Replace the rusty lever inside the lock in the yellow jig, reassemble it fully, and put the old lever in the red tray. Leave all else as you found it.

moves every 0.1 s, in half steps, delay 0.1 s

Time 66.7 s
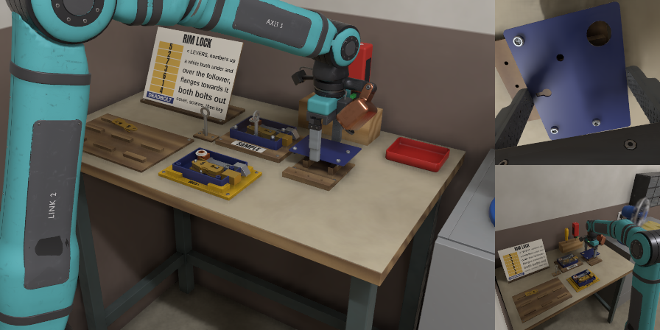C528 R542640519500600500555500583096

hold
hold
R498498499
hold
hold
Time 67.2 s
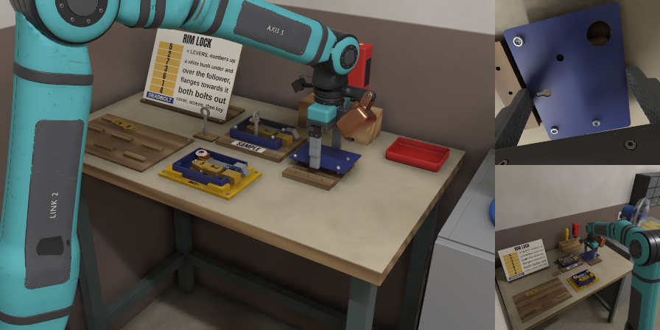C528 R543641519501600500555499583096

R498496499500502500510
R498496499500502500508
hold
hold
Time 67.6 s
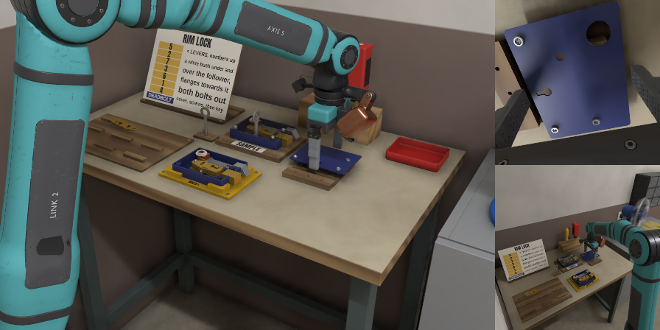C528 R543641519500600500556499583104

hold
R490480498
R482452497500500500460
R449440488500500500460
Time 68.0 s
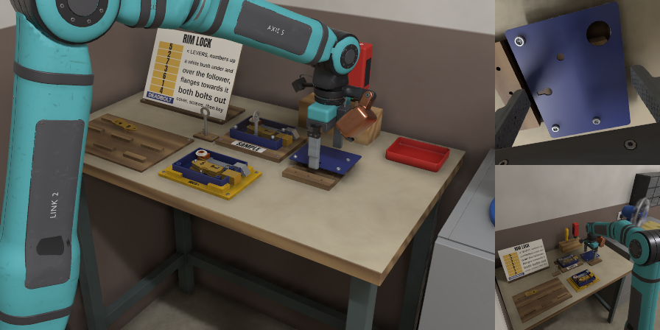C528 R541637519500600500556500583072

R409452480500500500460
R373474472500500500470
R358486467
R356490467
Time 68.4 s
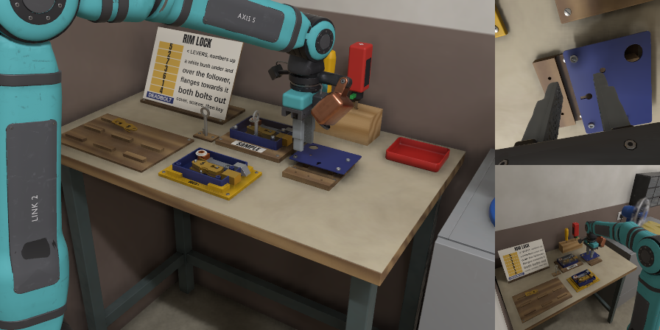C528 R523632515501600500556499583033

R358490467
R358488467
R358488467
R370502470
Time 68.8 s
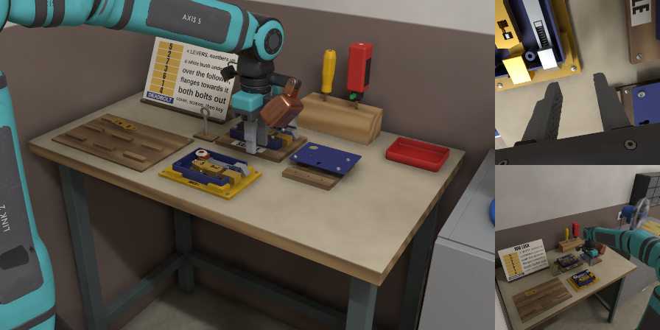C528 R496631509501600500556499583033

R388520473
R423532481
R459528490
R486518497
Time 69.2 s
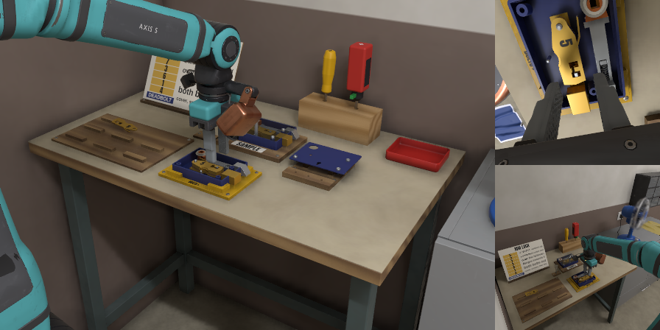C528 R483635506501600500556499583033

hold
hold
hold
R499500497
R501518498
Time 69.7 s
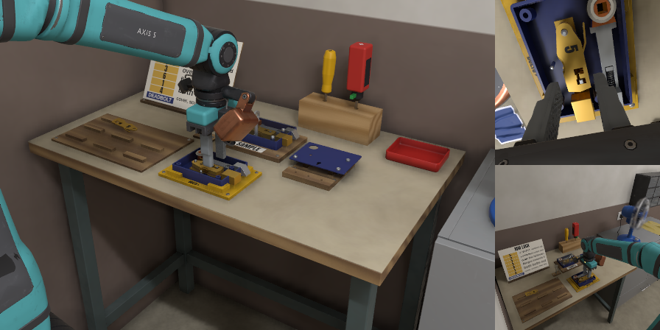C528 R483636506500600500556500583033

R501536498
R501538498
R498524499
hold
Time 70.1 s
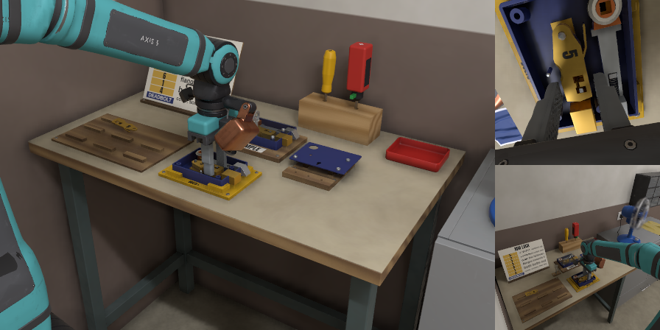C528 R483642506500600500556500583033

hold
hold
hold
R498500499
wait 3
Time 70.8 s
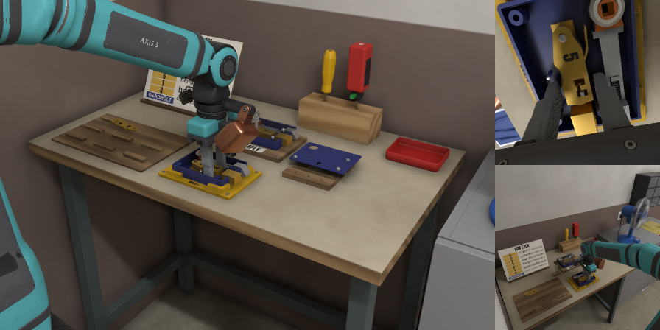C528 R483643506500600500556500583033

R500496500500500500483
hold
hold
R498498499
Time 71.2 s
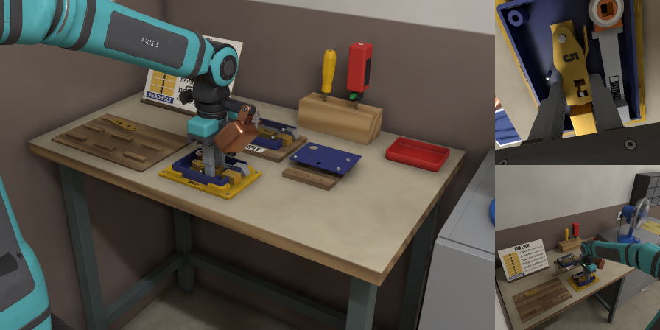C528 R483642506500600500556500583026

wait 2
R498490499
R499484497
R499478497
R499476497
R500478500
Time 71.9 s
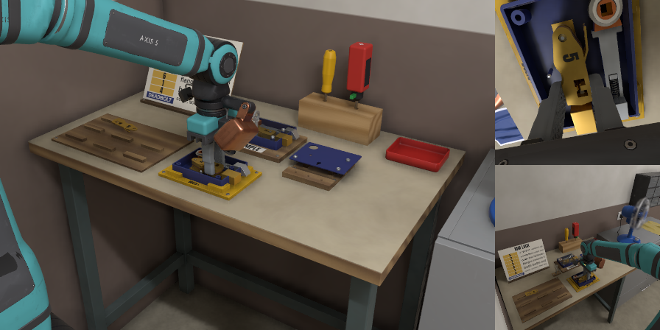C528 R483640506500600500556500583026

R500482500
R500488500
hold
hold
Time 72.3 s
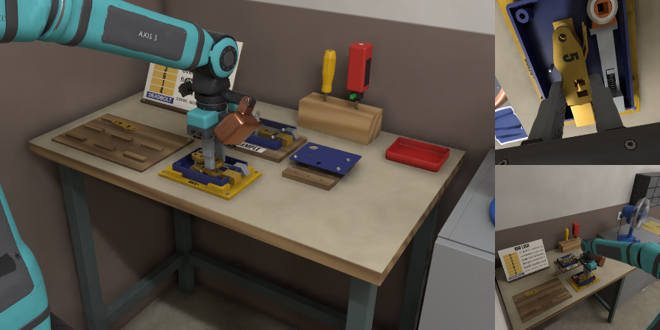C528 R483638506500600500556500583026

hold
R488472508
R474450522
R443452550
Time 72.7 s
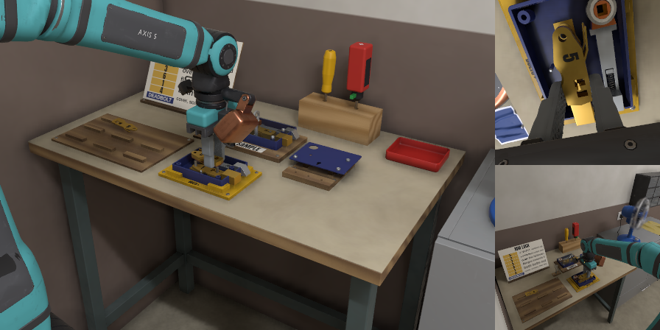C528 R481634507500600500556500583026

R417478576
R396502594
R392508600501500503500
R390508599
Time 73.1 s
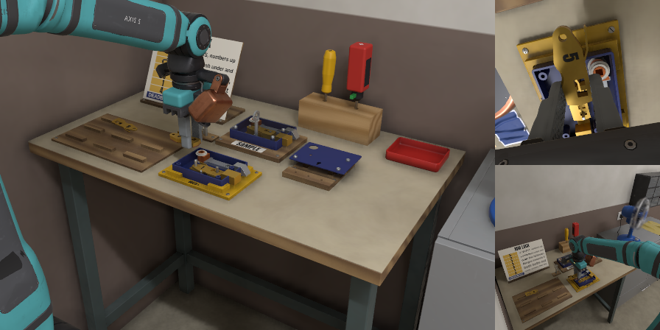C528 R466632522501600499556500583026

R394516595
R418538572
R446558547
R476556521
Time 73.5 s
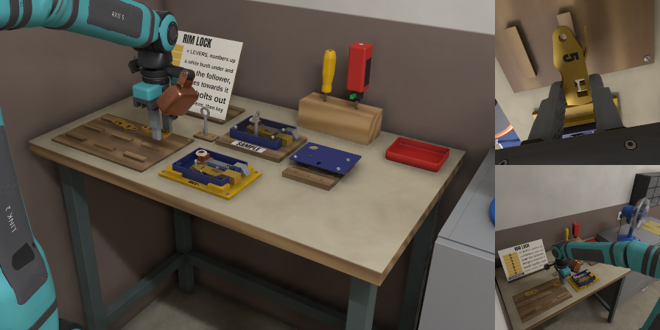C528 R451638536500600500556500583026

R491538507
hold
hold
R499498497
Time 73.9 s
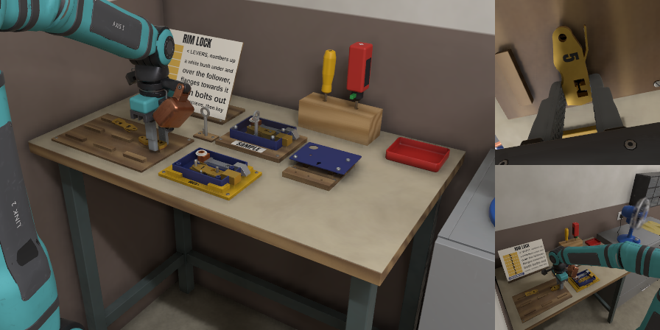C528 R450643537500600500556500583026

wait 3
R500498500500500500510
R500498500500500500507
hold
R499498497
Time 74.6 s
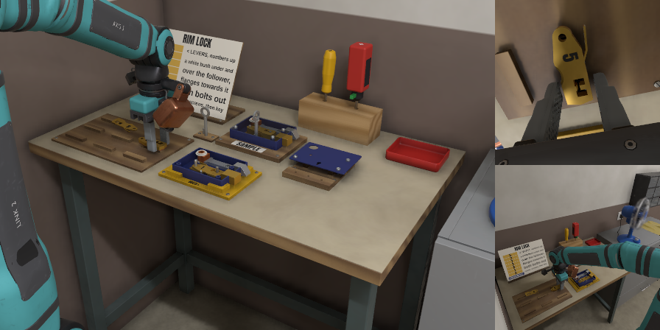C528 R450643537500600500556500583033

R499492497500498500500
R497468501500490500500
R492444508502476501500
R483446521504444502500
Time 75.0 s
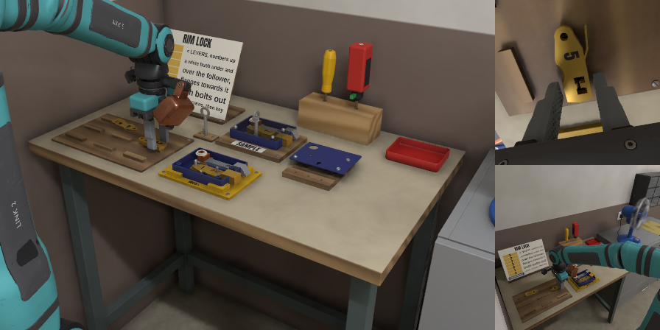C528 R449639537500600500551500586033

R471468533503414503500
R465490544504392502500
R462496545504386502500
R461494542506384500500
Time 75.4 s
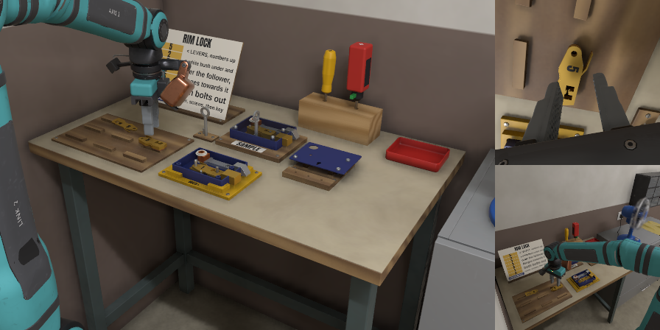C528 R444635544498600501496499600033

R463492543506384500500
R463494543508384501500
R462496545508386501500
R463494543508386501500
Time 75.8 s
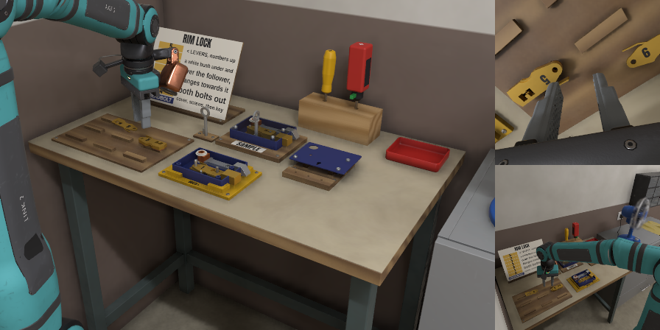C528 R436634553495600503427494568033

R463494543509386499500
R465494544511384500500
R462494545512384498500
R463494543512386498500
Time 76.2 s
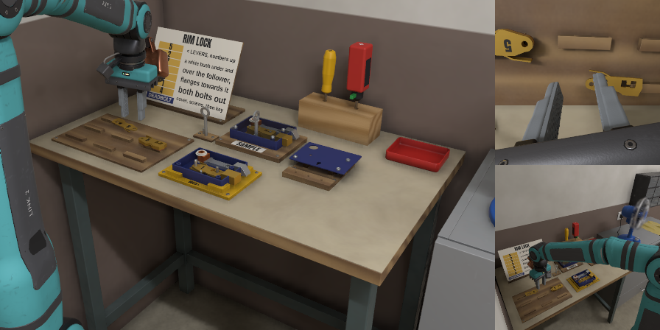C528 R431634560493600505401492512033

R464494546512386496500
R465494544514386497500
R463496543514388497500
R467512538512398498500
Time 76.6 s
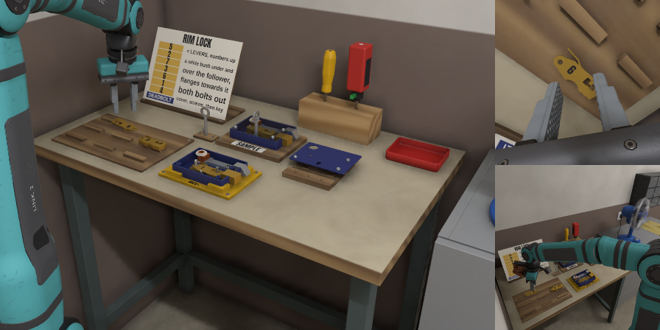C528 R424633568491599507416496446033

R472526532510414498500
R483534519507446499500
R492526508504474500500
hold
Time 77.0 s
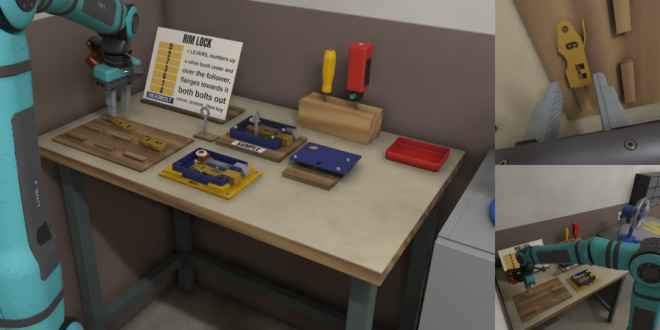C528 R420639573489599508444500417033

R501504498
R501498498
hold
hold
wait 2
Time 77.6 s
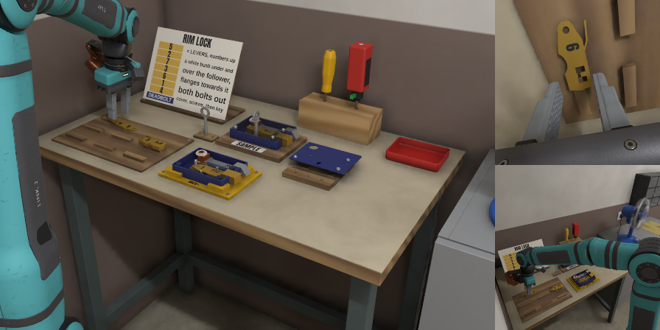C528 R420639573489599508444500417033

hold
R502498496
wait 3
R498510499
R496524500
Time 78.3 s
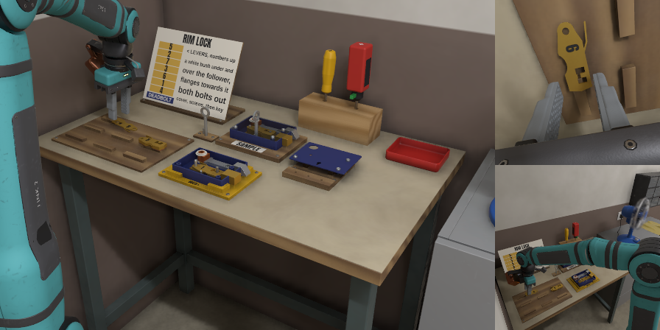C528 R420640572489599508444500417033

R496528500
R496518498
R499506497
hold
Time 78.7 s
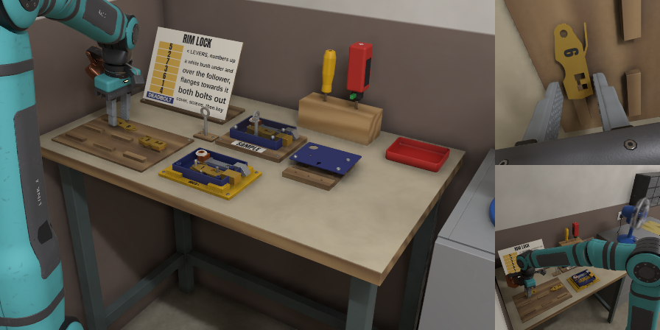C528 R420644573489599508444500417033

hold
R501498498500498500496
hold
R501498498500500500496
hold
